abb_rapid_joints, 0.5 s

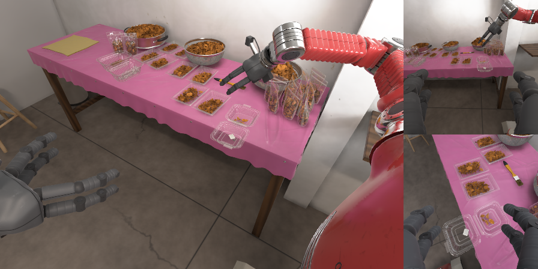R joints 37 85 -21 134 58 -86 155, 474 -442 999, 58 -25 -77, -36 -93 2, 108, tips 18 -65 147, 18 59 147, -18 59 147, -18 -59 147. L joints 50 33 -14 102 -74 81 -135, 533 116 1093, 9 -96 -27, -99 -6 -11, 126, tips 18 74 147, 18 -74 147, -18 -74 147, -18 74 147. Torso joints 373. Camera 209 220 1414, 39 -61 -69, -84 -54 0
T_ROB_R: MoveAbsJ [37.4,84.9,-21.1,133.6,58.0,-85.6,154.8], vmax, fine, tool0;
T_ROB_R: g_MoveTo 107.7;
T_ROB_R: Set_thumb [18.4,-64.8,147.2];
T_ROB_R: Set_index [18.4,58.9,146.7];
T_ROB_R: Set_middle [-18.4,58.9,146.7];
T_ROB_R: Set_ring [-18.4,-58.8,146.7];
T_ROB_L: MoveAbsJ [49.9,32.8,-13.7,101.8,-73.8,80.8,-135.2], vmax, fine, tool0;
T_ROB_L: g_MoveTo 126.1;
T_ROB_L: Set_thumb [18.4,74.0,146.6];
T_ROB_L: Set_index [18.4,-74.1,146.5];
T_ROB_L: Set_middle [-18.4,-74.1,146.5];
T_ROB_L: Set_ring [-18.4,74.1,146.5];
Set_torso [372.7];

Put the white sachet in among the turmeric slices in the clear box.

T_ROB_R: MoveAbsJ [41.4,65.6,-31.0,129.8,39.7,-103.6,168.3], vmax, fine, tool0;
T_ROB_R: g_MoveTo 72.4;
T_ROB_R: Set_thumb [18.4,-48.2,146.1];
T_ROB_R: Set_index [18.4,38.4,146.6];
T_ROB_R: Set_middle [-18.4,38.4,146.6];
T_ROB_R: Set_ring [-18.4,-38.4,146.6];
T_ROB_L: MoveAbsJ [50.2,32.7,-13.8,101.7,-73.8,80.9,-135.1], vmax, fine, tool0;
Set_torso [371.5];
